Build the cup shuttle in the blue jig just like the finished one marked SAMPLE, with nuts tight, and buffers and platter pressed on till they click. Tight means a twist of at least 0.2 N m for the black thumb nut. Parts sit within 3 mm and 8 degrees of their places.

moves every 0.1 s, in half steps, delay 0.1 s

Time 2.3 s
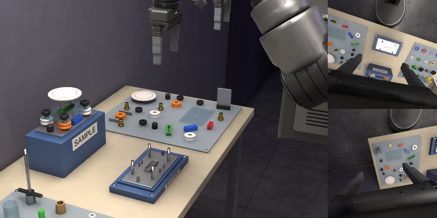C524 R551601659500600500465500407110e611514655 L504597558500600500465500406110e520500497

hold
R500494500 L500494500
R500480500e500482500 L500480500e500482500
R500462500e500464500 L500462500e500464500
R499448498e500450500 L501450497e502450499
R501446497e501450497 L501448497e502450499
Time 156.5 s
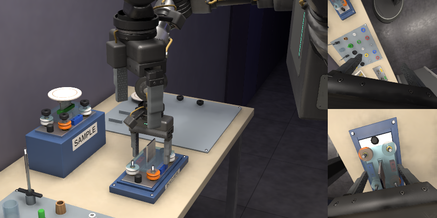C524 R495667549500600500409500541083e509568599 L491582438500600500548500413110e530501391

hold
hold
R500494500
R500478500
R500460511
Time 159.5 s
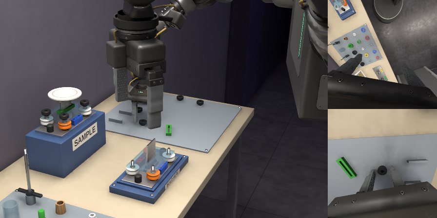C524 R486677628500600499403500524041e531567642 L491582438500600500548500413110e530501391

hold
hold
R500500500500500500474
hold
hold
hold
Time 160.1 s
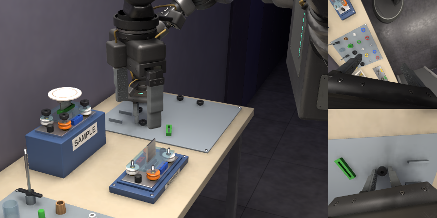C524 R486678628500600500403500524025e531568641 L491582438500600500548500413110e530501391

hold
hold
R500482500
R502464495
R503440472500496500500
R506430445502490499500
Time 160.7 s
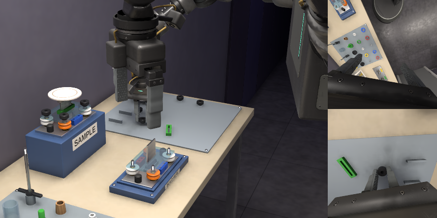C524 R486675628500600500403500524024e532566642 L491582438500600500549500413110e530501391

R507436413502472499500
R512454394500456500500
R511466383499446498500
R511470383499446498500
R511474383499444498500
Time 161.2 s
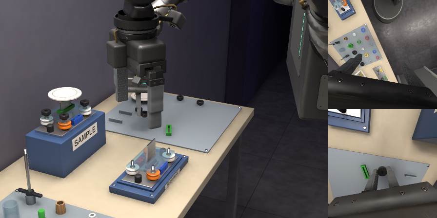C524 R489661604500600500400500493024e525555635 L491582438500600500549500413110e530501391

R512474385500444500500e455474435
R512474385500444500500
R511472383500444500500
R512472381499444498500
R512474381499444498500
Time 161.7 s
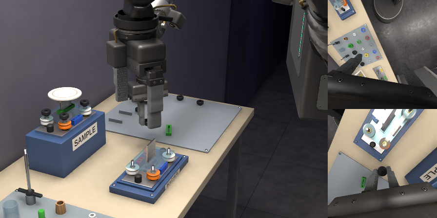C524 R492654575500600500416500446024e514549617 L491582438500600500548500413110e530501391

R511474383500444500500
R511474383500444500500
R513482382500446500500
R512494385498452501500
R508526406498470501500
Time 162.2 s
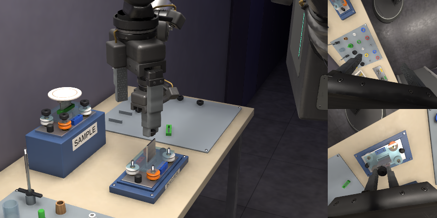C524 R495648548500600501446501416024e508546597 L491582438500600500548500413110e530501391

R506556436500486500500
R503562468
R500544491
R500524500498500501500
R501514502
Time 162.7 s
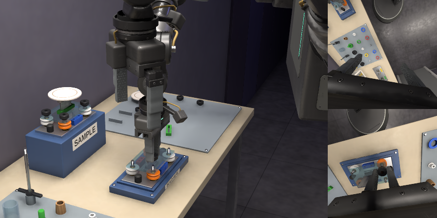C524 R496659533500600500459501409024e506555582 L491582438500600500548500413110e530501391

R501506502
R500504500
R500502500
hold
hold
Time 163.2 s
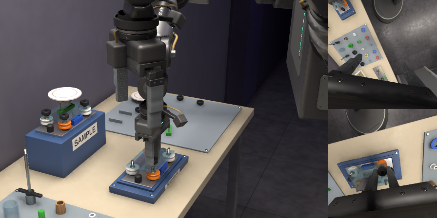C524 R496661533500600500459500409024e506556583 L491582438500600500548500413110e530501391

hold
hold
R500502500
R500504500
R500506500
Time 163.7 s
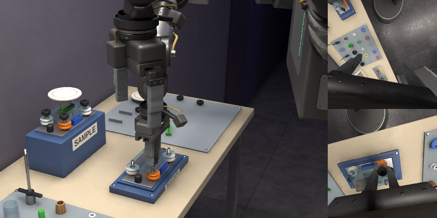C524 R496661534500600500459500409024e506556583 L491582438500600500549500413110e530501391

R500508500
R501508502
R501508502
R500510500
R500508500
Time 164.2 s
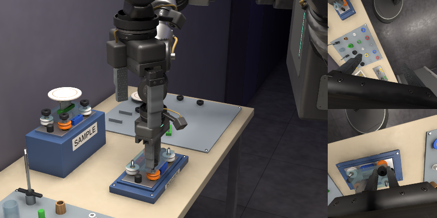C524 R496663534500600500459500409024e506557582 L491582438500600500548500413110e530501391

R500504500
hold
hold
R500502500500538500500
R500502500500576500500
R500502500500608500500
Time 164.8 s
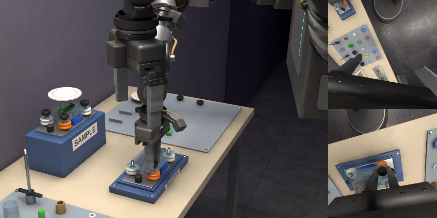C524 R496664534500600500452500412024e506559582 L491582438500600500548500413110e530501391

R500502500500620500500e503528512
R500502500500628500500
R500502500500630500500
R501502502500630500500
R501502502500630500500
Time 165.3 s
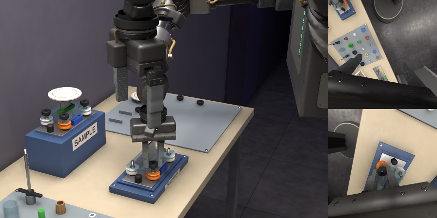C524 R496664534500600500400500495024e507566586 L491582438500600500548500413110e530501391

R500502500500630500500e502514505
R502502499500628500500e500504500
R502502499500628500500e498496496
R502502499500628500500e501504502
R502502499500630500500e499498498
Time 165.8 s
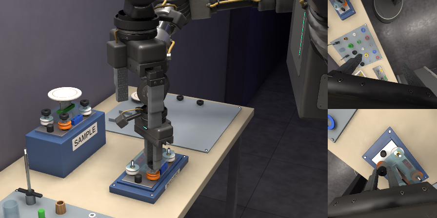C524 R496664534500600500462500592024e508569587 L491582438500600500549500413110e530501391

R500502500500630500500
R500502500500630500500e500496500
R500502500500630500500
R500502500500630500500e499494498
R500502500500630500500
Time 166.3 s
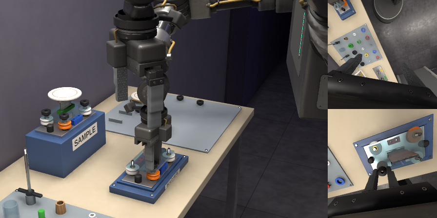C524 R496664533500600500567500574024e508570587 L491582438500600500548500413110e530501391

R500502500500628500500e499496498
R500502500500628500500
R500502500499628498500e499496498
R500502500499628498500e500500500
R500502500500618500500e499492498
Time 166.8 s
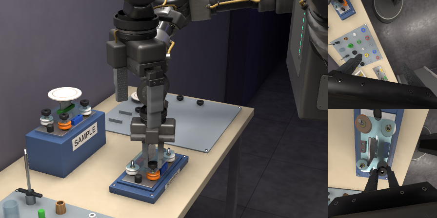C524 R496664533500600500599500484024e508570587 L491582438500600500548500413110e530501391

R500502500500600500500
R500500500500560500500
hold
R502500499500504500500
hold
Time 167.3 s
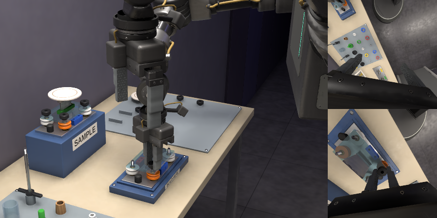C524 R496664533500600500566500424024e508571587 L491582438500600500548500413110e530501391

hold
R502500499500500500510
R502500499500500500507
R500500500
hold
R501500502500480500500e498488501
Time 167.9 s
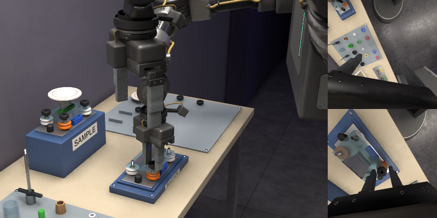C524 R496664533500600500565500424032e508571587 L491582438500600500548500413110e530501391

R501500502500444500500
R501500502500410500500
R501500502499388498500
R500498500500376500500e496466491
R500498500500372500500
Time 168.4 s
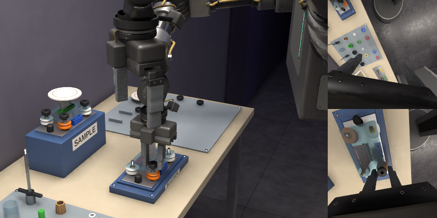C524 R496664534500600500595500469031e507567586 L491582438500600500549500413110e530501391

R500498500500370500500e495462480
R501500502500370500500
R501500502500372500500
R502500499500372500500e497466479 Le500500500
R500498500500372500500
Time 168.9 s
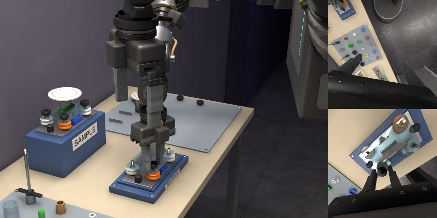C524 R496664534500600500569500572031e506558582 L491582438500600500548500413110e530501391

R500498500498372501500e501478487
R500500500498372501500e500490496
R500500500500370500500e499496498
R498500501500370500500e499498498
R501500502500372500500e499500503
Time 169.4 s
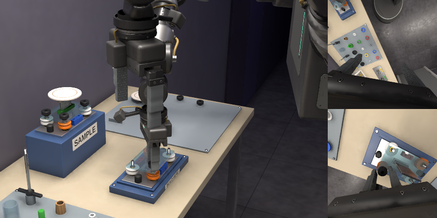C524 R496664534500600500465500594031e506553579 L491582438500600500548500413110e530501391

R500498500500372500500e500504504
R502500499500372500500e500502500
R500500500500372500500e500502500
R500498500500370500500e499496498
R501502502500372500500e499500503
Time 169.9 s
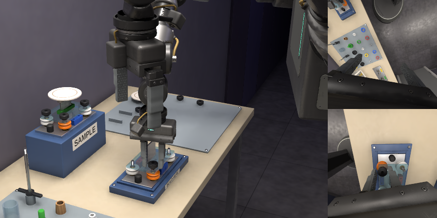C524 R496664534500600500400500510031e506553579 L491582438500600500549500413110e530501391

R500500500500370500500e499502503
R500498500500380500500
R500498500500390500500
R502500499500420500483
R502500499500458500500
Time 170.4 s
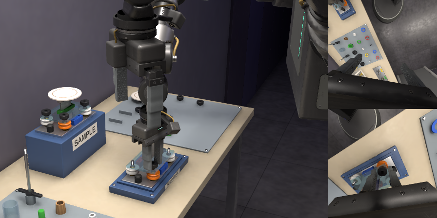C524 R496664534500600500450500414031e506551577 L491582438500600500548500413110e530501391

R500500500
hold
hold
hold
R500500500500520500500
R498502501500556500500
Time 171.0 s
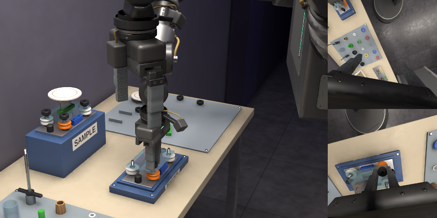C524 R496664533500600500459500409025e506551576 L491582438500600500548500413110e530501391

R498502501500590500500
R498502501500614500500
R499502503500626500500
R501502502500630500500
R501502502500628500500
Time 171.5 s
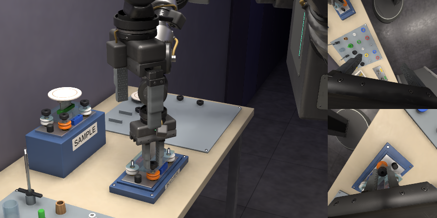C524 R496664533500600500407500463025e506557581 L491582438500600500549500413110e530501391

R501502502500630500500
R501502502500630500500
R503502501500628500500e504530514
R503502501500628500500
R503502501500628500500
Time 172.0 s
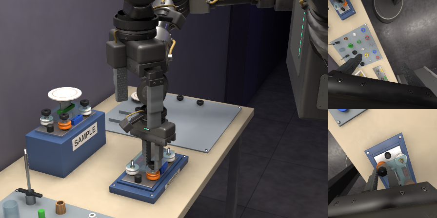C524 R496664534500600500433500575025e507566586 L491582438500600500549500413110e530501391

R503502501500630500500
R503502501500628500500e502510505
R503502501500628500500e500500500
R502502499500628500500e499494498
R502502499500630500500e501502502
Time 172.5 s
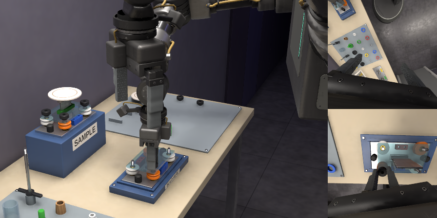C524 R496664534500600500528500596025e508569587 L491582438500600500548500413110e530501391

R502502499500628500500e500498500
R502502499500628500500e501506497
R501502497500628500500e501500502
R501502497500630500500e502504504
R501502497500628500500e501500502
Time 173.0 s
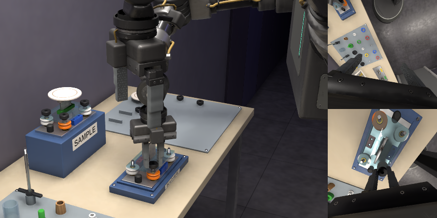C524 R496664534500600500599500516025e508570587 L491582438500600500548500413110e530501391

R501502497500622500500
R501502497500610500500e500496500
R499502498498580501500
R499502498500540500500
R499502498500512500500
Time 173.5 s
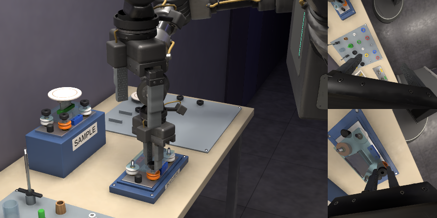C524 R496664534500600500569500428025e508570587 L491582439500600500548500413110e530501391

hold
hold
R500500500500500500500
hold
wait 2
R500500500500500500510
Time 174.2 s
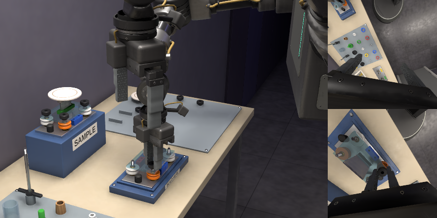C524 R496664534500600500565500424025e508570588 L491582438500600500549500413110e530501391

R500500500500500500507
hold
hold
R500500500500496500500
R500500500500468500500
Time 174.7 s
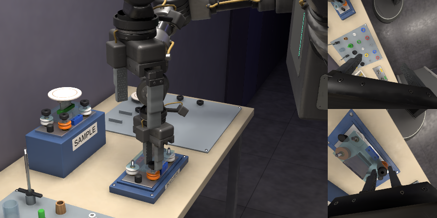C524 R496664534500600500565500424032e508570587 L491582438500600500549500413110e530501391

R499500498498432501500
R499500498498400501500
R500500500500382500500e495466489
R500500500500374500500
R500500500500372500500
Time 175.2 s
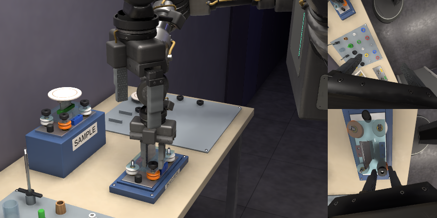C524 R496664534500600500599500486032e507566586 L491582438500600500549500413110e530501391

R502500499500372500500
R501498502498370501500e495460480
R501498502498370501500
R500498500500370500500
R502500499500370500500
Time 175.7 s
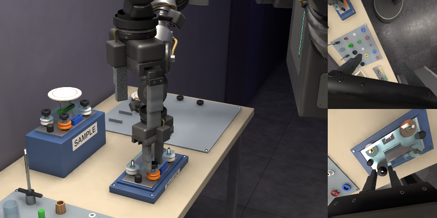C524 R496664534500600500555500583032e506557582 L491582438500600500548500413110e530500391

R500500500500372500500e499482487
R498500501498372501500e500496500
R500500500500372500500e498500501
R501498502500370500500e500500500
R501500502500370500500e499496498
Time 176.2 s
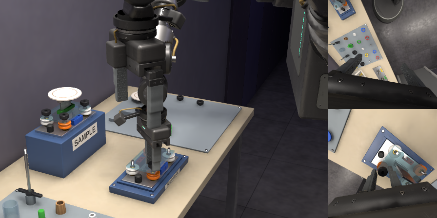C524 R496664534500600500450500586032e506554579 L491582438500600500548500413110e530501391

R500498500498370501500e501498502
R500500500500370500500e499502503
R500500500500372500500e500502500
R498498501500372500500e500500500
R502502499500370500500e499500498
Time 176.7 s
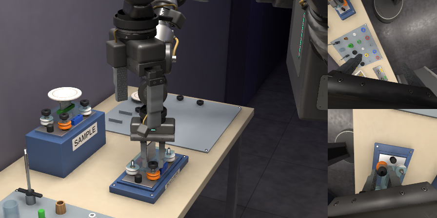C524 R496664534500600500400500493032e506553579 L491582438500600500548500413110e530501391

R502500499500370500500e498498501
R500500500500382500500
R500500500500398500483
R500500500500432500500
R500498500500468500500
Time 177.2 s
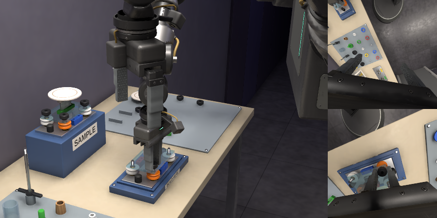C524 R496664534500600500456500410025e506551576 L491582438500600500548500413110e530501391

hold
R500498500500502500500
R500500500500532500500
R500500500500568500500
R500500500500600500500
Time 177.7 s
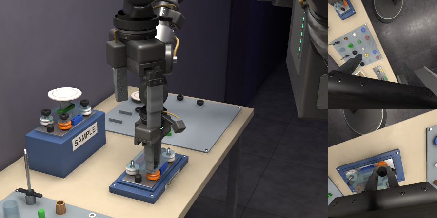C524 R496664534500600500448500415024e506551577 L491582438500600500548500413110e530501391

R500500500500618500500
R500500500500626500500
R500500500500628500500
R500500500500628500500
R501500502500628500500
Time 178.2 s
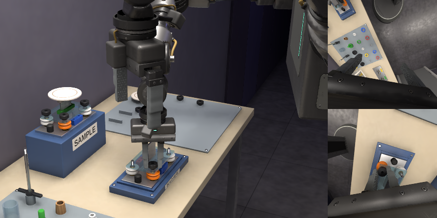C524 R496664534500600500401500513024e506561583 L491582438500600500549500413110e530501391

R501500502500628500500
R501500502500628500500
R503500501500628500500e504528509
R503500501500630500500
R503500501500630500500e502516505
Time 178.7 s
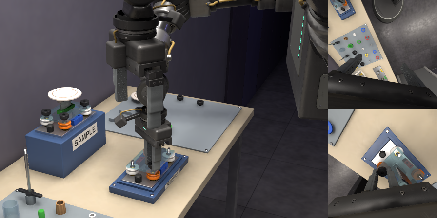C524 R496664534500600500458500591024e507568587 L491582438500600500548500413110e530501391

R502500499500630500500e501508502
R502500499500628500500e499500498
R502500499500628500500e501502502
R502500499500630500500e500500500
R502500499500628500500e501502502
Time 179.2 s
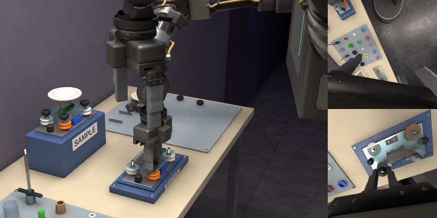C524 R496664534500600500572500569024e508570587 L491582438500600500548500413110e530501391

R502500499500628500500e500500500
R502500499500628500500e501500502
R502500499500630500500e500500500
R501500497500628500500e501500502
R499500498500620500500e500496500
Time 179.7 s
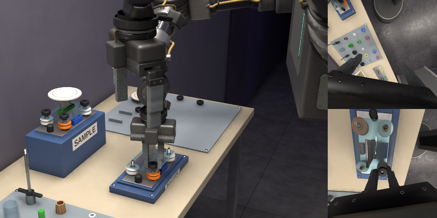C524 R496664534500600500597500476024e508570587 L491582438500600500548500413110e530501391

R499500498500604500500e500496500
R499500498500570500500
R499500498500530500500
hold
hold
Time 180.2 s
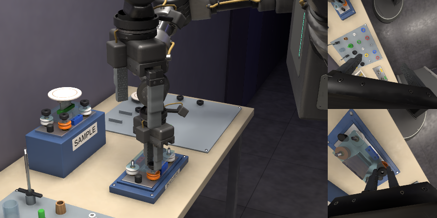C524 R496664534500600500565500424024e508570587 L491582438500600500548500413110e530501391

R500500500500500500510
R500500500500500500507
hold
hold
R500500500500486500500
R500500500500452500500
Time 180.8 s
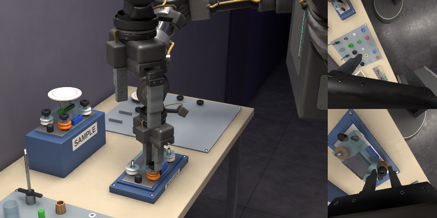C524 R496664534500600500566500425031e508570587 L491582438500600500549500413110e530501391

R500500500500416500500
R501500502500390500500e495468489
R501498502500378500500
R500498500500372500500
R500500500498372501500e495468485
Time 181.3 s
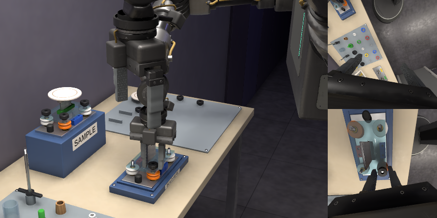C524 R496664534500600500599500487031e507565585 L491582438500600500548500413110e530501391

R500500500500372500500
R500498500500370500500
R502498499500372500500
R501500502500372500500e497464479
R500500500500372500500e498478486
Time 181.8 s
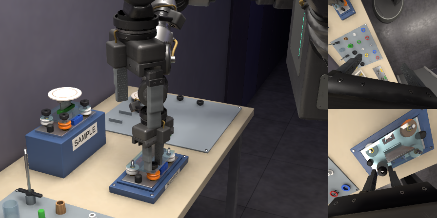C524 R496664534500600500555500583031e506557581 L491582438500600500548500413110e530501391

R500498500500370500500e499488494
R500498500499372498500e498496501
R499500503500372500500e499500503
R500502500500370500500e498500501
R500502500500372500500e499504503
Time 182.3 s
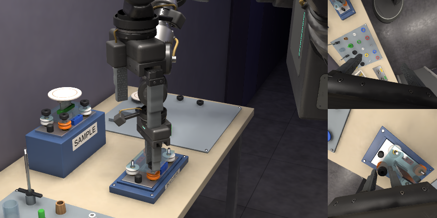C524 R496664534500600500440500580031e506554579 L491582438500600500548500413110e530501391

R500498500500372500500e499500503
R500498500500372500500e498496501
R502500499500370500500e498500501
R502502499500372500500e498500501
R500500500500372500500e499500503
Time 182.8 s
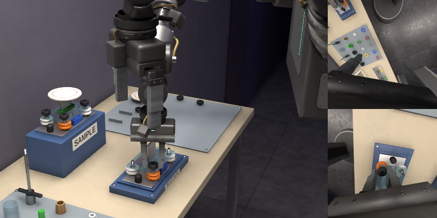C524 R496664534500600500400500492031e506554578 L491582438500600500548500413110e530501391

R498498501500376500500
R500498500500388500500
R502498499500412500483
R502500499500452500500
hold
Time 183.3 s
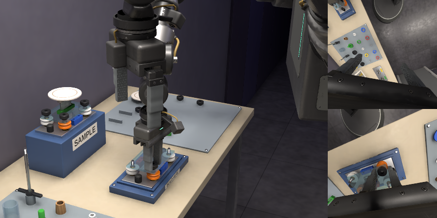C524 R496664533500600500456500410031e506551576 L491582438500600500549500413110e530501391

R498500501500498500500
hold
hold
R498500501500514500500
R498500501500548500500
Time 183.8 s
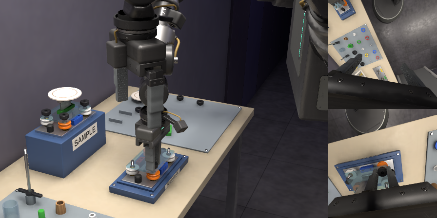C524 R496664534500600500457500410024e506551576 L491582438500600500548500413110e530501391

R500500500500584500500
R500500500500612500500
R501500502500624500500
R501500502498628501500
R501500502498626501500
